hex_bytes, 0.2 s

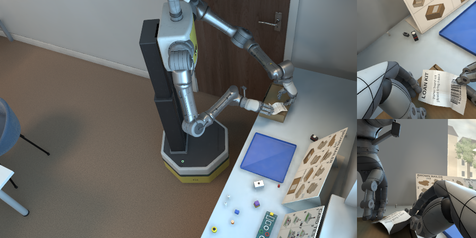R 287 1711 1301, 80 60 -5, 40 -59 -71, 4, tips 18 46 130, 25 65 135, 7 67 136, -11 66 132. L 371 1711 1363, -37 92 14, -71 -38 59, 31, tips 15 -28 134, 25 -75 136, 7 -75 136, -11 -77 132. Base. Camera 2587, -12 79 60, 99 15 0

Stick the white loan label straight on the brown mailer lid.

7E47F481E800800800F4180C87F7D17F37BA7E980A7DE7F48007B38007FD7F3803800800800A2B8008008008008008008008008007F780F803800800800
